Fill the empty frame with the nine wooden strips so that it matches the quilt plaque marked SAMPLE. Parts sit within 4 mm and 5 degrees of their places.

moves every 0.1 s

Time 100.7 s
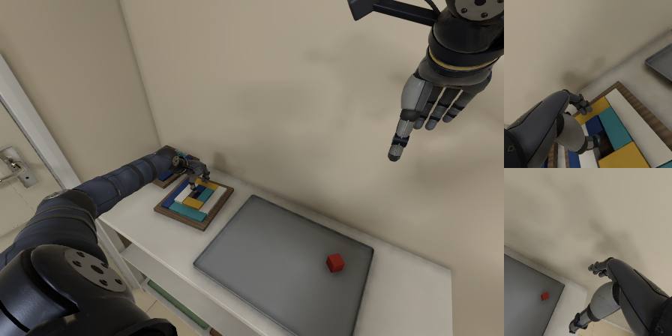C539 R562545330500600500561500580096t515488623i521606624m504606625r487607622l472604602e603519255 L454656420500600501455501410046t515484624i523423625m507422625r490460562l479462557e414587327

L528481481500505499500l500500502
L537488474500508500500r500500502
L542494471500510500500r500500502l500499501
L544499470500510500500
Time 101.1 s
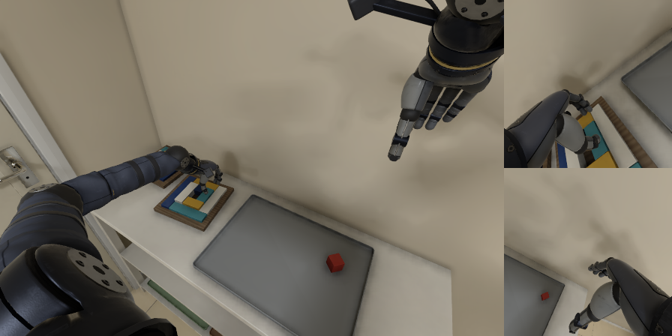C539 R562545330500600500561500580096t515488623i521606624m504606625r487607622l472604602e603519255 L469650410501600502446502416046t515484624i523423625m507422625r490460565l479461559e410583326

L544500470499510500500
L543500470499510500500
L543500471500510499500
L544500470500510499500
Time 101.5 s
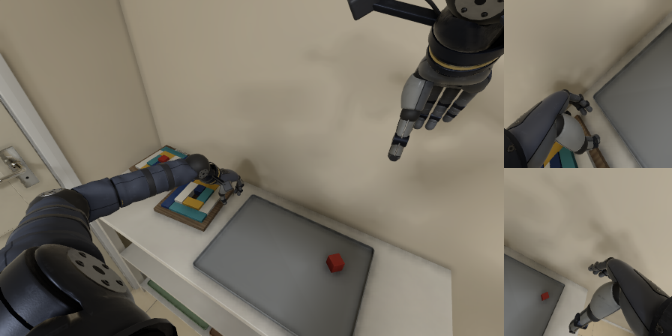C539 R562545330500600500561500580096t515488623i521606624m504606625r487607622l472604602e603519255 L488650397501600502434502425046t515484624i523423625m507422625r490460566l479461560e413587326

L543500470500510500500
L543500471500510500500
L544499471500510500500
L543500470499510500500
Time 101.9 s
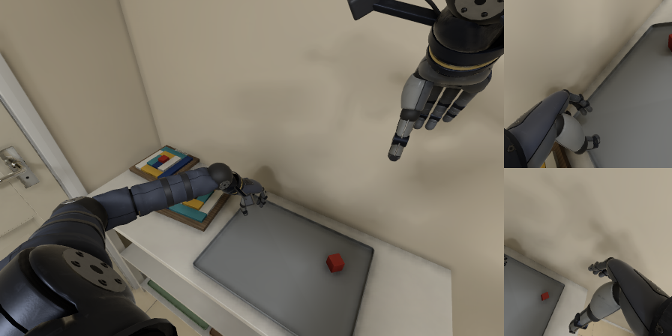C539 R562545330500600500561500580096t515488623i521606624m504606625r487607622l472604602e603519255 L507650384501600502423502436046t515484624i523423625m507422625r490460566l479461560e420594327

L543500471499510500500
L543500470500511500500
L543499470500510499500
L544499471500510499500
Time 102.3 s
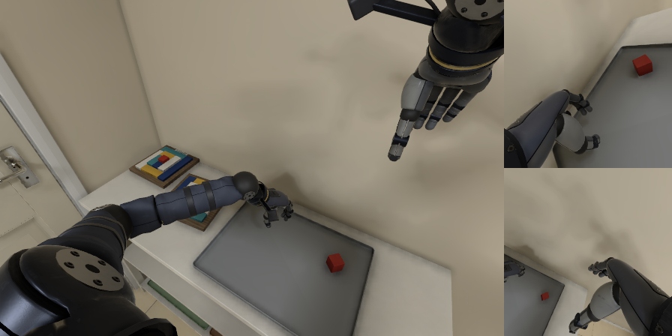C539 R562545330500600500561500580096t515488623i521606624m504606625r487607622l472604602e603519255 L526650370501600501414502449046t515484624i523423625m507422625r490460566l479461560e430601328

L544500471500510500500
L543500470500510500500
L543500470500510500500
L543500471500510500500
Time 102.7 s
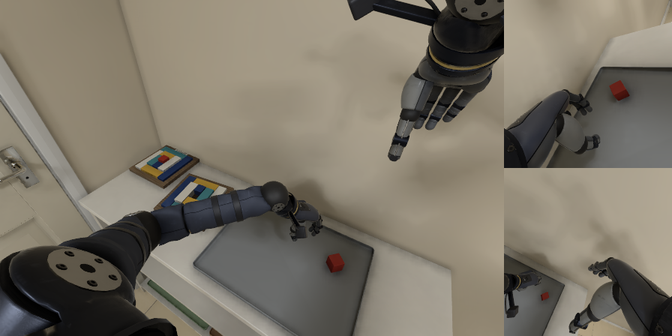C539 R562545330500600500561500580096t515488623i521606624m504606625r487607622l472604602e603519255 L546650357501600501407502463046t515484624i523423625m507422625r490460566l479461560e445607329

L542500471500510500500
L539501473500509500500
L533503477500507500500
L522506485500504499500
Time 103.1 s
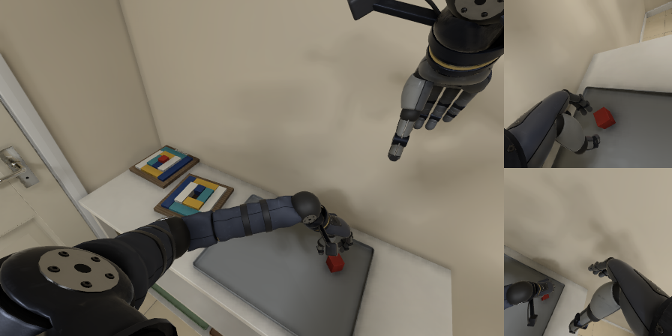C539 R562545330500600500561500580096t515488623i521606624m504606625r487607622l472604602e603519255 L563651346501600501403501476046t515484624i523423625m507422625r490460566l479461560e460611328

L511508492500502499500
L504505496
L500502499
hold
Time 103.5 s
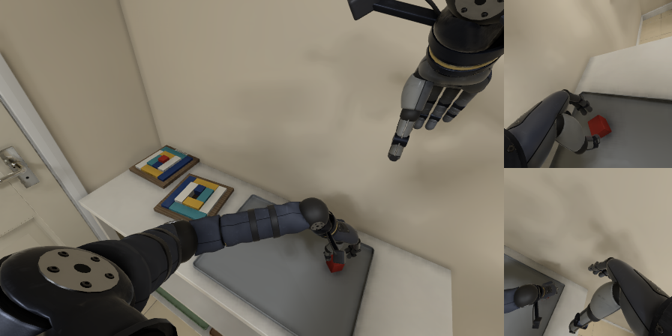C539 R562545330500600500561500580096t515488623i521606624m504606625r487607622l472604602e603519255 L566653343502600501403502478046t515484624i523423625m507422625r490460566l479461560e463612327

hold
L500506500
L500512500
L500513499
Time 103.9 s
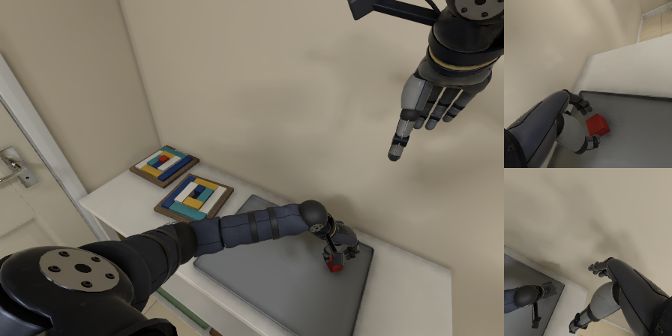C539 R562545330500600500561500580096t515488623i521606624m504606625r487607622l472604602e603519255 L566656344502600501403502477046t515484624i523423625m507422625r490460566l479461560e462613327

L500511500t500496500i500504500m500504500
L500507500t500488500i500512500m500512500
Lt500488500i500512500m500512500
Lt500498500i500501500m500501500
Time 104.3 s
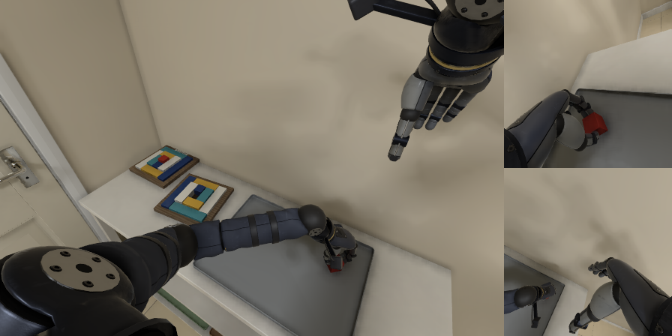C539 R562545330500600500561500580096t515488623i521606624m504606625r487607622l472604602e603519255 L566659344502600501403502478032t515477625i524431626m507430626r490460566l479461560e462613326

Lt501494499i500501499m500500499r500500499l500500498
L500501500t501489497i499503498m499502498r500500497
Lm499504498l501500497e500497503
Lt501489497i499507498m500507498r500500497
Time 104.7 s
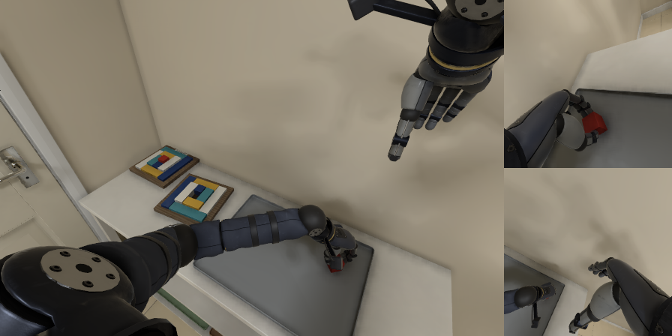C539 R562545330500600500561500580096t515488623i521606624m504606625r487607622l472604602e603519255 L566659343502600501403502478032t515476624i523429625m506429625r490460563l479461558e462613326

Li500508499r500500497l501499497
Lr500500497
Lt501489498i500506499r500500497l500500498
L500498500i499506499m499505499r500500497l500500498
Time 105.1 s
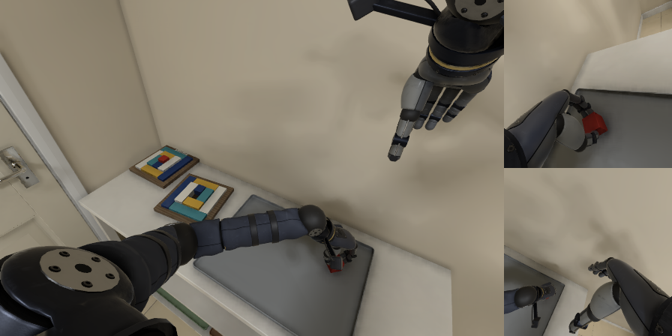C539 R562545330500600500561500580096t515488623i521606624m504606625r487607622l472604602e603519255 L566659344502600501403502477031t515476624i524431625m507430625r491460560l479460555e462613326

L500489500
L498478501r499499498l500499498
L488470507500497500500
L477468513500494500500
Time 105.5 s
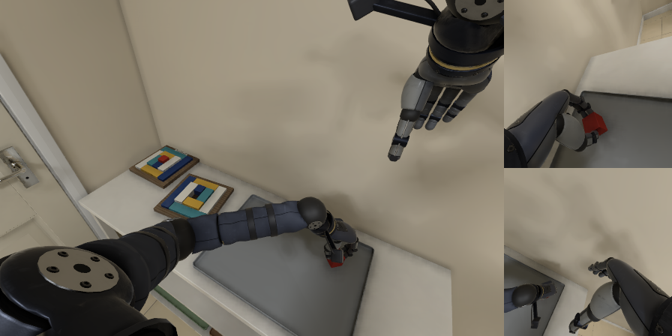C539 R562545330500600500561500580096t515488623i521606624m504606625r487607622l472604602e603519255 L563651345502600501403502476031t515476624i524431625m506430625r490459557l479459552e460610329

L466477519500492500500r500499499l500499499
L458488524499491500500
L454496527499490500500
L454499527500490500500r500498499
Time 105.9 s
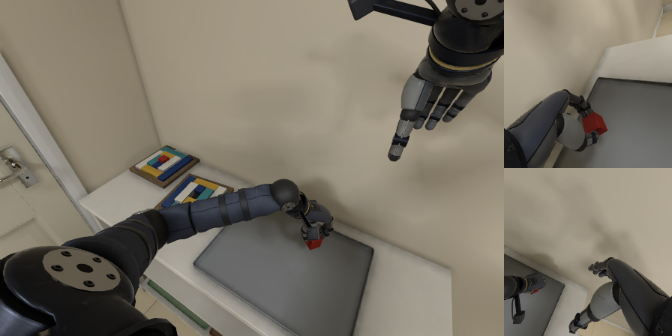C539 R562545330500600500561500580096t515488623i521606624m504606625r487607622l472604602e603519255 L546644355502600501407502463031t515476624i524431625m506430625r490458556l478458551e445606330

L454500526500490501500
L454500527500489501500
L454500527500489500500
L453500527500490500500
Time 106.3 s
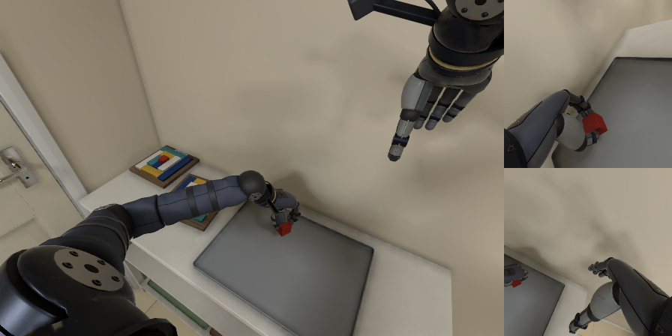C539 R562545330500600500561500580096t515488623i521606624m504606625r487607622l472604602e603519255 L526644367502600501415502448031t515476624i524431625m506430625r490457556l478458551e428600328

L453500527500490500500
L454500527500489501500
L454500527500489501500
L454500527500490500500
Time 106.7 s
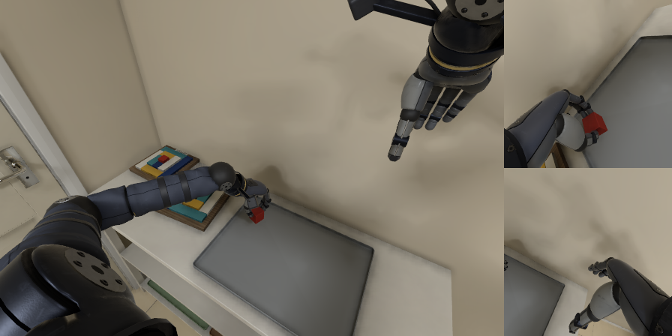C539 R562545330500600500561500580096t515488623i521606624m504606625r487607622l472604602e603519255 L505644379501600501424502435031t515476624i524431625m506430625r490457556l478458551e415590326

L454500527500490500500
L454499526500490500500
L454500526500489500500
L454500527500489501500
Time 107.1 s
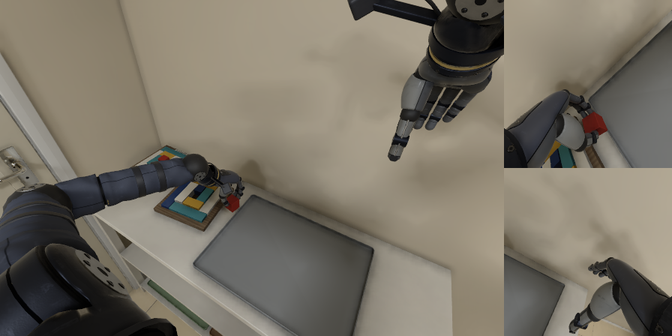C539 R562545330500600500561500580096t515488623i521606624m504606625r487607622l472604602e603519255 L485644391502600501435502424031t515476624i524431625m506430625r490457556l478458551e406580324

L454500527500490501500
L454500527500490500500
L454500527501489500500
L455500526501490500500
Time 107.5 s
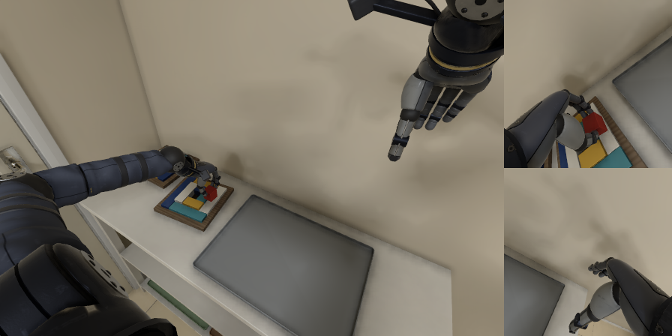C539 R562545330500600500561500580096t515488623i521606624m504606625r487607622l472604602e603519255 L464644403501600502448502414031t515476624i524431625m506430625r490457556l478458551e403573323

L459504523500491501500
L466508519500492501500
L479511512500495500500
L491512506
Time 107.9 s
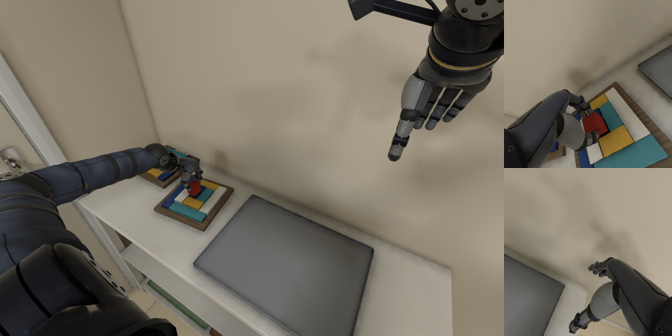C539 R562545330500600500561500580096t515488623i521606624m504606625r487607622l472604602e603519255 L450648411501600501458502409031t515476624i524431625m506430625r490457556l478458551e403574322

L498508502
hold
L500500499
hold
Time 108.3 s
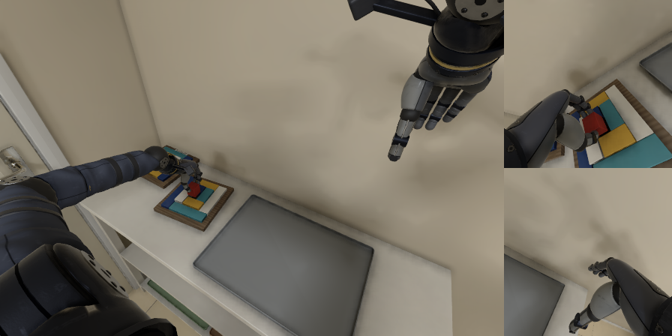C539 R562545330500600500561500580096t515488623i521606624m504606625r487607622l472604602e603519255 L449650412501600502458502409031t515476624i524431625m506430625r490457556l478458551e403576323

hold
hold
L500500500500499500500
L501501500t500488498
L501504499e501500501
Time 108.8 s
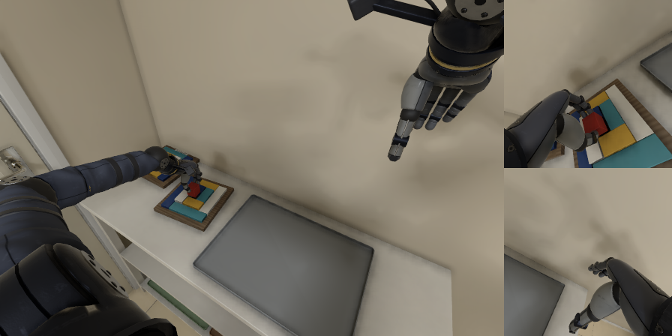C539 R562545330500600500561500580096t515488623i521606624m504606625r487607622l472604602e603519255 L449650412501600502459502409031t515476624i524431625m506430625r490457556l478458551e404576323

L500506500e501501500
L500507500
L501509500
L500510500
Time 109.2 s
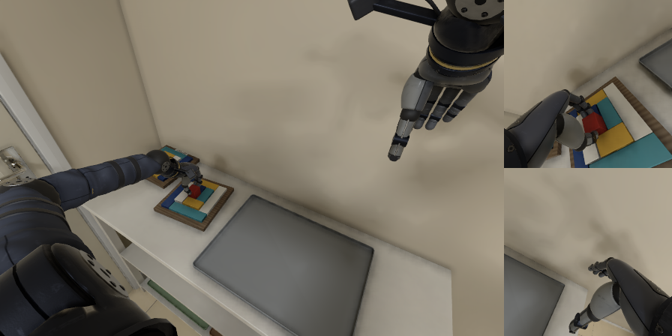C539 R562545330500600500561500580096t515488623i521606624m504606625r487607622l472604602e603519255 L449654412501600501459502409031t514476624i524431625m506430625r490457556l478458551e404578323

L500510500
L500508500
L500506500
hold
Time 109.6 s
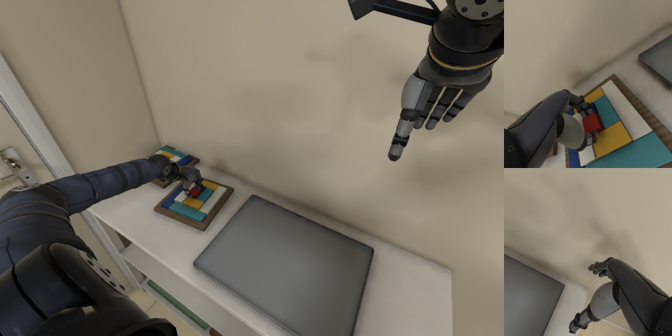C539 R562545330500600500561500580096t515488623i521606624m504606625r487607622l472604602e603519255 L449657412501600502459502409031t514476624i524431625m506430625r490457556l478458551e406581323

hold
hold
hold
L500501499t501491498i499505499m500504499
L500501500500501500500t500497500i500502500m500501500
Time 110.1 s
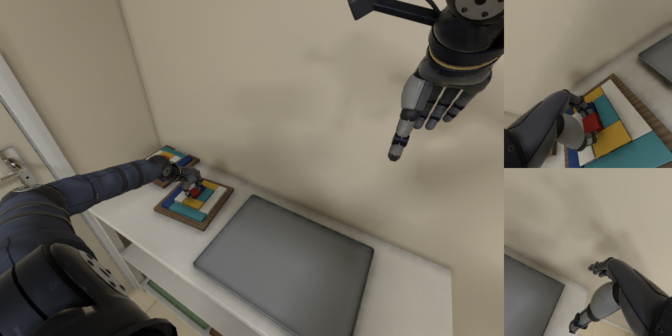C539 R562545330500600500561500580096t515488623i521606624m504606625r487607622l472604602e603519255 L449658412501600502459502409031t514476624i523430625m506430625r490457556l478458551e406581323

Lt500501500i500499500m500499500
Lt500502500i500498500m500498500
Lt500503500i500496500m500497500
Lt500504500i500496500m500496500
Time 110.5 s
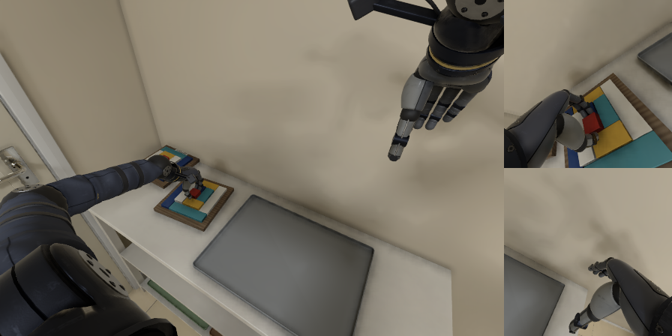C539 R562545330500600500561500580096t515488623i521606624m504606625r487607622l472604602e603519255 L449658412501600502458502409038t514480625i523427626m506427626r490457556l478458551e406581323

Lr500502504l501502502
Lt501502500i500498500l500501503
Lt501502500i500497500m500498500r500502507l500502505
L500499499t501506500i500493500m500493500r500500504
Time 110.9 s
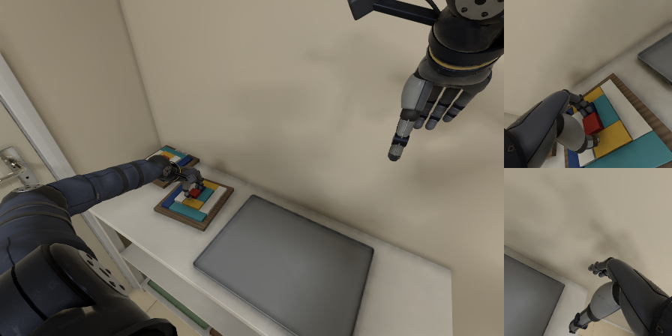C539 R562545330500600500561500580096t515488623i521606624m504606625r487607622l472604602e603519255 L449658412501600502458502409044t515483625i524423626m506424626r490459562l478460556e406581323

L500497499t500506500m500494500r500500504l500500502
L500491500l501500502
L500484500r500500502
L500474497r500500502l500500502
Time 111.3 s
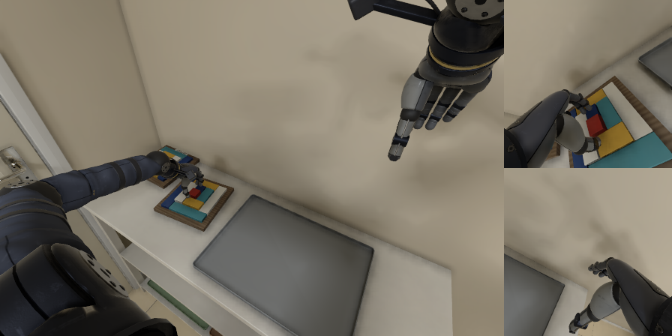C539 R562545330500600500561500580096t515488623i521606624m504606625r487607622l472604602e603519255 L449653412501600502458502409055t515488625i524418626m506418626r490459565l479461558e405578323

L500465494r500501501
L499461488r500501501l500500501
L498461481
L498465476
